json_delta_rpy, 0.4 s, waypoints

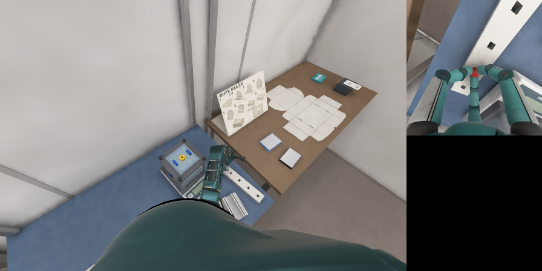R 447 -255 38, 0 0 -100, -46 89 0, 11, tips 0 -13 152, 13 7 152, -12 7 152. Base. Camera 100 -22 876, 56 -18 -81, -30 -95 0

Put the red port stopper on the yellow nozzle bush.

{"arm": {"position": {"x": 3.6, "y": 5.0, "z": 36.2}, "rotation": {"roll": 0.0, "pitch": 0.0, "yaw": 0.5}, "grip": 0.00, "thumb": {"thumb_x": 0.0, "thumb_y": 9.9, "thumb_z": -5.0}, "index": {"index_x": -13.2, "index_y": -7.5, "index_z": -7.4}, "middle": {"middle_x": 12.8, "middle_y": -7.3, "middle_z": -7.8}}, "base": {"forward": -0.2, "left": 0.0, "turn_left": 0.0}}
